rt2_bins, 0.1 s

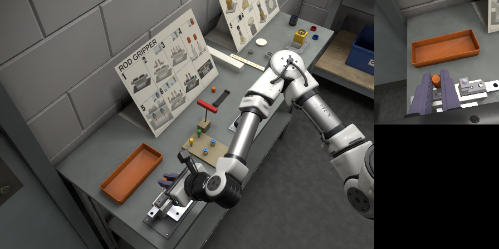R 593 358 1051, 73 26 -63, 34 -94 0, 13. Base. Camera 199 556 1854, 51 -35 -78, -56 -83 0

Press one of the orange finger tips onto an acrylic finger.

0 128 128 128 128 128 128 254 128 128 128
